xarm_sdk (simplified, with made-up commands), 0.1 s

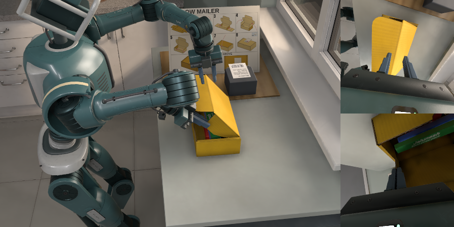R 457 -117 145, 77 -14 -62, 25 97 8, 2. L 501 12 238, 13 -2 -99, 98 -14 14, 32. Base. Camera 180 -1105 1056, 12 76 -64, 98 -19 -5
right.set_servo_cartesian([457.3, -116.8, 145.1, 172.5, 51.2, 159.8])
right.set_gripper_position(16)
left.set_servo_cartesian([500.6, 12.3, 238.3, 172.2, -0.1, 81.7])
left.set_gripper_position(249)
base.move(0.0, 0.0, 0.0)

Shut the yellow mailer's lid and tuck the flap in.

right.set_servo_cartesian([457.8, -116.8, 144.4, 172.5, 51.0, 159.7])
right.set_gripper_position(23)
left.set_servo_cartesian([501.9, 14.9, 233.3, 172.1, 0.1, 81.9])
base.move(0.1, 0.1, 0.0)
